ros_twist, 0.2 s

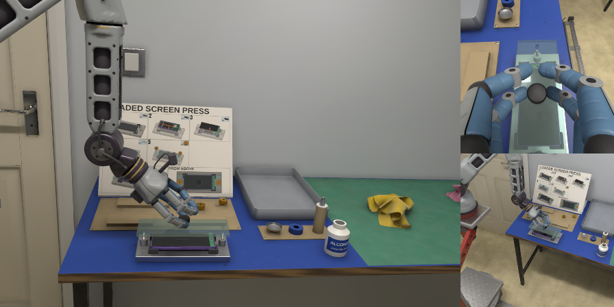R 387 -520 99, -2 -76 -65, -100 2 1, 6, tips 18 -13 144, 18 9 142, -18 18 146, -18 -20 146. Base. Camera -488 -453 540, 94 -17 -31, -15 -99 8

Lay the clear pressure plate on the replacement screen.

twist: {linear: {x: -0.004, y: -0.003, z: -0.020}, angular: {x: 0.02, y: -0.03, z: 0.00}}
gripper: {position: 0.005}
thumb: {thumb_x: 0.000, thumb_y: 0.000, thumb_z: 0.000}
index: {index_x: 0.000, index_y: 0.000, index_z: 0.000}
middle: {middle_x: 0.000, middle_y: 0.000, middle_z: 0.000}
ring: {ring_x: 0.000, ring_y: 0.000, ring_z: 0.000}
cmd_vel: {linear: {x: 0.000, y: 0.000}, angular: {z: 0.00}}
